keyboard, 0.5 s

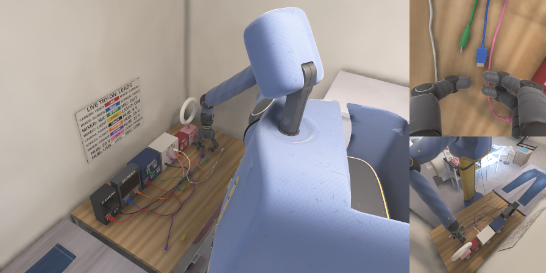R 57 1217 1430, 1 100 3, -96 0 29, 19, tips 0 -23 159, 15 18 160, -15 18 160. Base. Camera 1234, 3 61 79, 100 -4 0

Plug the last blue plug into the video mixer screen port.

> f8 x16 thumb 0 6 0 index 0 -7 0 middle 0 -7 0
